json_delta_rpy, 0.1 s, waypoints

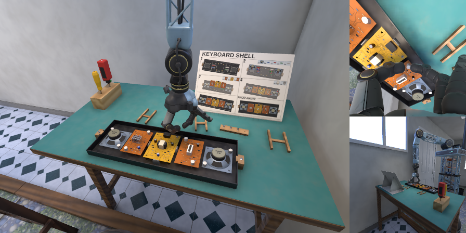R 551 -166 70, 0 0 -100, 88 -48 0, 11, tips 0 -18 158, 30 123 159, 0 16 160, -30 122 159. Base. Camera 87 -413 523, 69 41 -60, 48 -88 -4

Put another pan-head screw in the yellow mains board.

{"arm": {"position": {"x": 30.6, "y": -33.4, "z": 20.4}, "rotation": {"roll": 0.0, "pitch": 0.0, "yaw": -4.5}, "thumb": {"thumb_x": 0.0, "thumb_y": 0.4, "thumb_z": 0.2}, "index": {"index_x": 0.0, "index_y": 2.2, "index_z": -1.9}, "middle": {"middle_x": 0.0, "middle_y": -1.0, "middle_z": 0.1}, "ring": {"ring_x": 0.0, "ring_y": 3.4, "ring_z": -3.3}}, "base": {"forward": 0.7, "left": 0.0, "turn_left": 0.0}}
